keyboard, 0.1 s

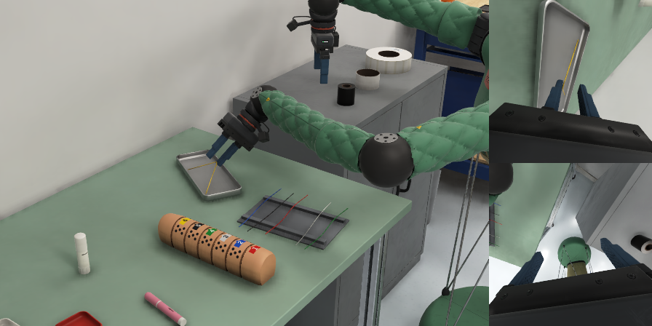R 212 673 1868, 0 100 0, -5 0 100, 110. L -86 859 1698, -67 69 -28, -64 -72 -26, 30. Camera 923, 0 46 89, 100 1 0

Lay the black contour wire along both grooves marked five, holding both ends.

L> x1
